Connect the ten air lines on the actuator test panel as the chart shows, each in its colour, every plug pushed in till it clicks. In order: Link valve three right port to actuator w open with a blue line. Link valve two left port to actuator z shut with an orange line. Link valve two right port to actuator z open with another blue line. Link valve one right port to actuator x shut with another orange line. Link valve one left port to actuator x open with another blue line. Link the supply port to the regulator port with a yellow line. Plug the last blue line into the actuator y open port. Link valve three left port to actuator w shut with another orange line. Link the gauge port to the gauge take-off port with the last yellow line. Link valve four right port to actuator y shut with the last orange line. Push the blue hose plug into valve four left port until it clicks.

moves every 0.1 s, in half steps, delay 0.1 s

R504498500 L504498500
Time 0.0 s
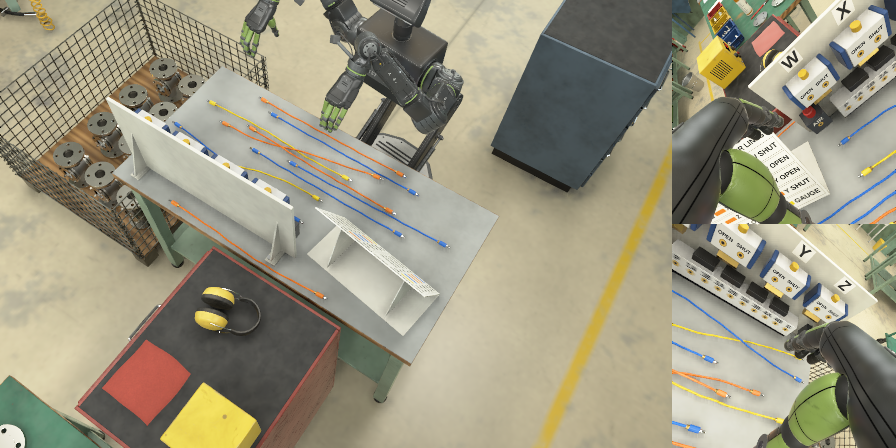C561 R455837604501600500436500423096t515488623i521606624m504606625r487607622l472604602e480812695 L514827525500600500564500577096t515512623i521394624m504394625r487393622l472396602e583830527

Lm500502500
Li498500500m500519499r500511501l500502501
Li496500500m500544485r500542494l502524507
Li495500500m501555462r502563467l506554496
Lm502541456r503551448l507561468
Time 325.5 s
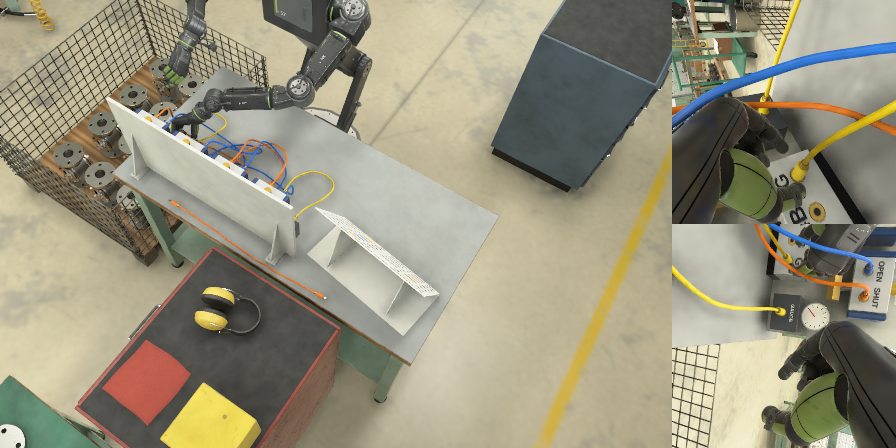C561 R360901620428567484521500402017t515524624i515570625m507543574r490540566l478539560e383882724 L382913557476572435584483449019t515476624i515427625m506456572r490459564l478461558e485863577

L597454527502492502500m500500502
L603458528502486502500m500500502r500501501l501500501
L602458534502482502500
L600458538504480502500i500501500
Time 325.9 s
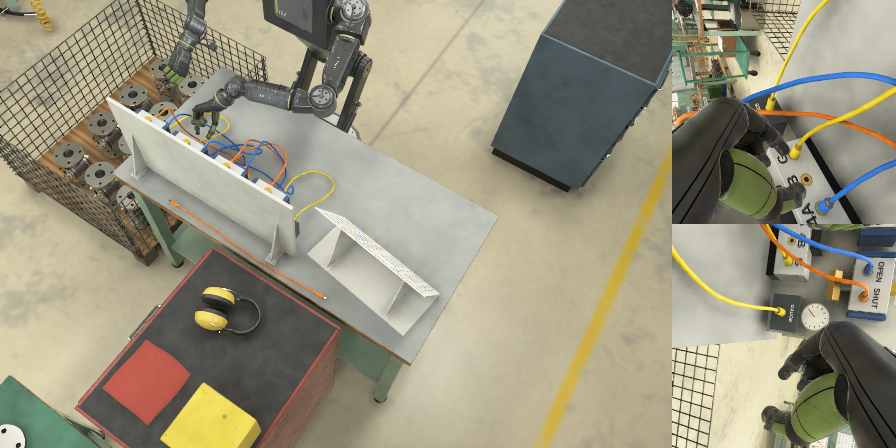C561 R361901620428567484521500402017t515524624i515570625m507543574r490540566l478539560e383882724 L402903563478573435587485454018t515476624i515430625m506456574r490459566l478461559e504862566

L594452537506480502500
L588440531512480501500
L585428521516478501500
L586422507518478501500
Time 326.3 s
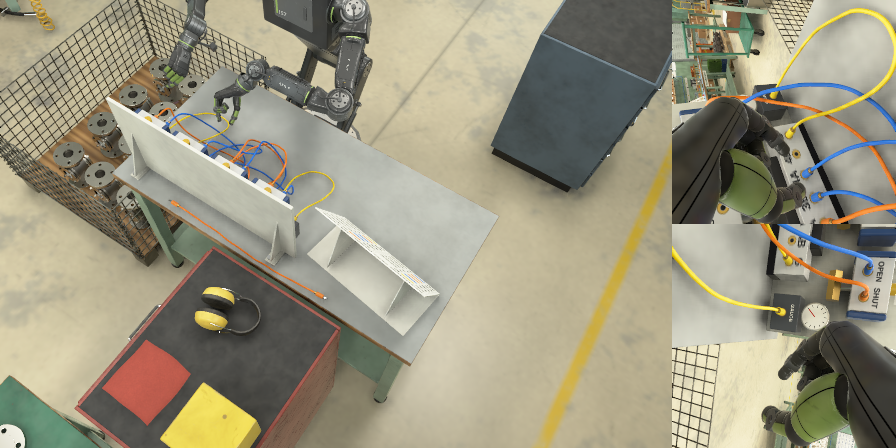C561 R361901620428567484521500402017t515524624i515570625m507543574r490540566l478539560e383882724 L421892570485576437593490466018t515476624i515430625m506456574r490460566l479461559e517862562

L586422497520478501500
L587424485522478501500
L585428477522478501500e569456488
L588430469522476501500
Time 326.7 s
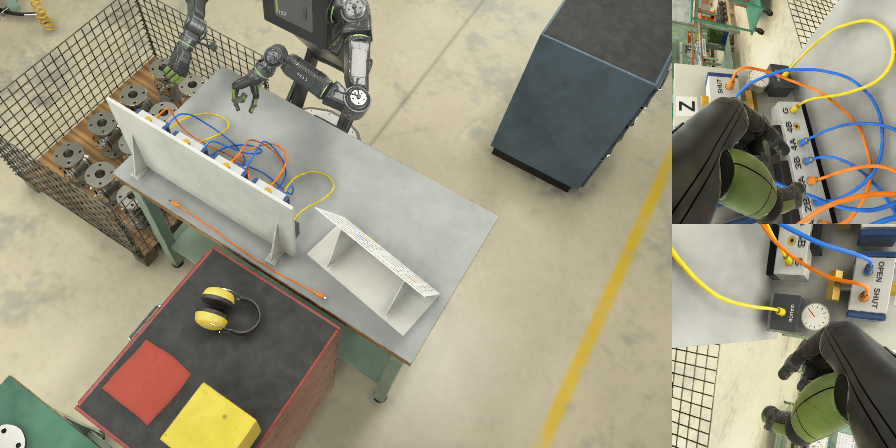C561 R361901620428567484521500402017t515524624i515570625m507543574r490540566l478539560e382882724 L439877569493585447598495480018t515476624i515430625m506456574r490460566l479461559e530855559

L590434465520476501500
L592434461520478501500
L592436463522478503500
L592438465522478503500
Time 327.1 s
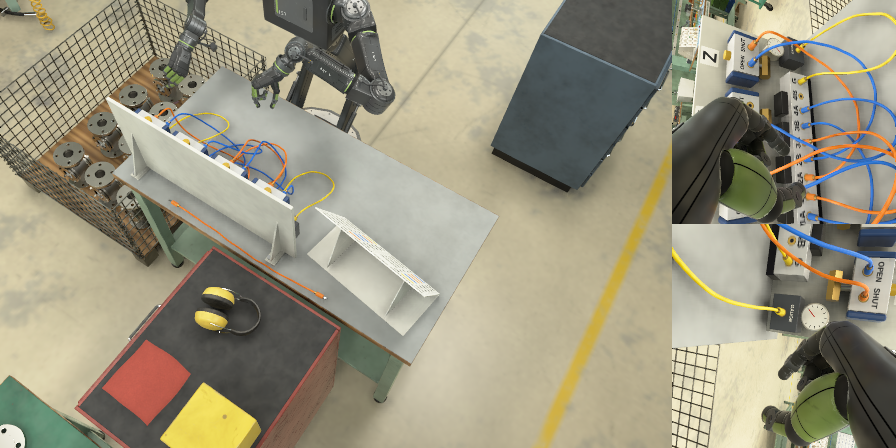C561 R361901620428567484521500402017t515524624i515570625m507543574r490540566l478539560e382882724 L459863562499591459600499495018t515476624i515430625m506456574r490460566l479461559e547847559

L594440465520478501500
L594440469520478501500
L592444471520478501500
L580452474518482501500
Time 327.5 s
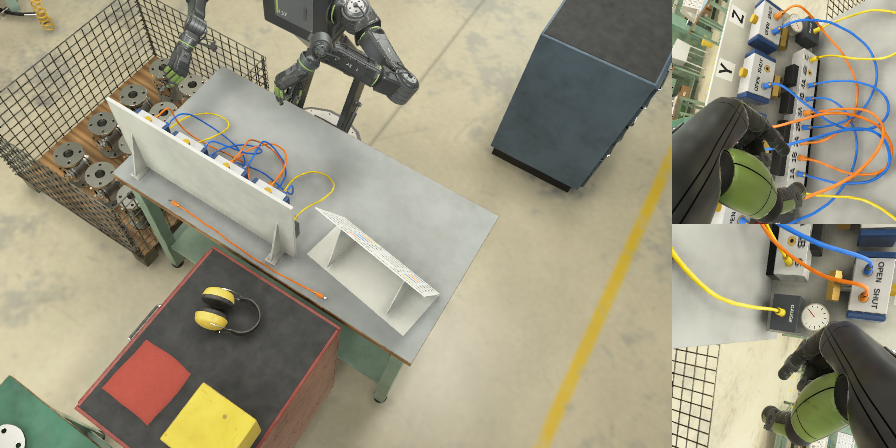C561 R361901620428567484521500402017t515524624i515570625m507543574r490540566l478539560e382882724 L479851556502597474599501512018t515476624i515430625m506456574r490460566l479461559e565840564

L563462478514486501500
L541476482508492500500
L523488489504496500500
L508496494
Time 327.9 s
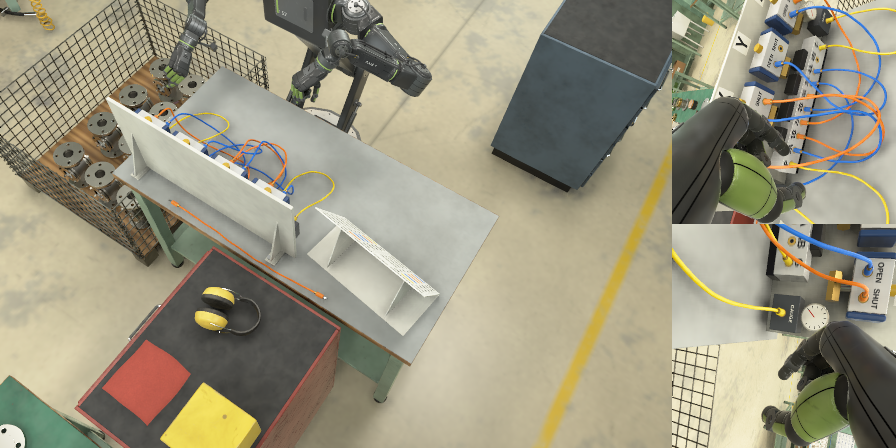C561 R361901620427567484521500402017t515524624i515570625m507543574r490540566l478539560e382882724 L491845552503598483598501520018t515476624i515430625m506456574r490460566l479461559e575837570

hold
hold
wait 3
L500498504
hold
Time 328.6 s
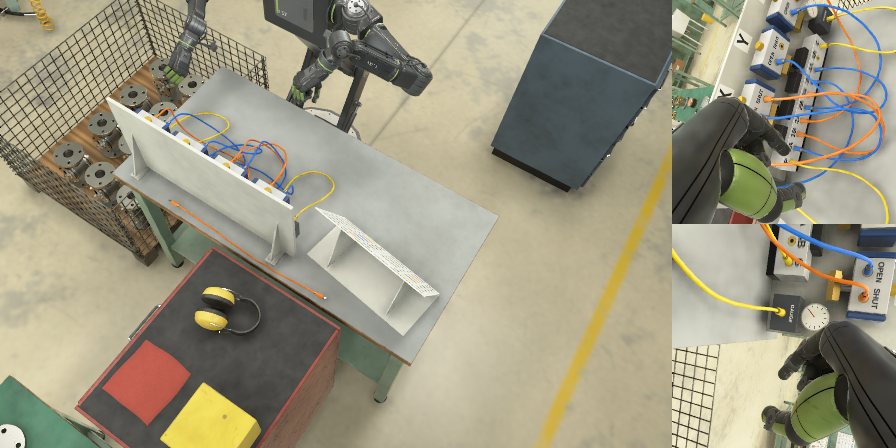C561 R361901620428567484521500402017t515524624i515570625m507543574r490540566l478539560e382882724 L491845551503599483598501521018t515476624i515430625m506456574r490460566l479461559e576837570

hold
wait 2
R504498500500498500500
R510498497500494500500
R517498491498488498500
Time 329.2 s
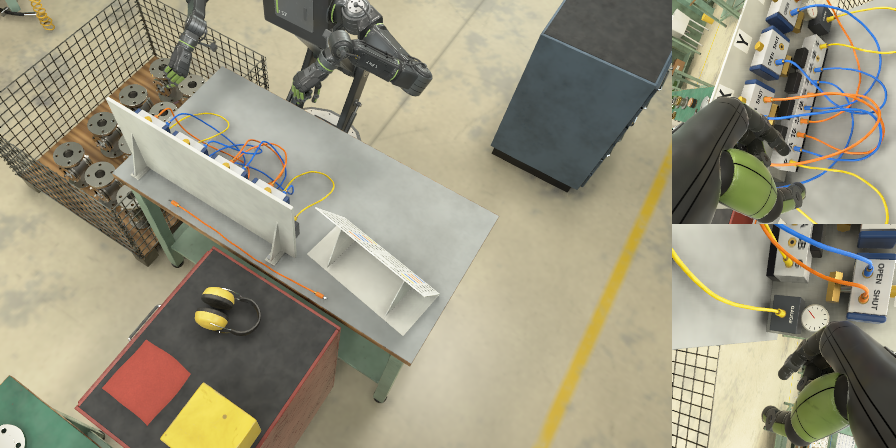C561 R361901619428567484522500403017t515524624i515570625m507543574r490540566l478539560e382882724 L491845552503599483598501521018t515476624i515430625m506456574r490460566l479461559e576837570

R525500487498482498500
R531500484498478498500e500498502
R537496480496474496500e502500500
R545494479494470496500e500498502
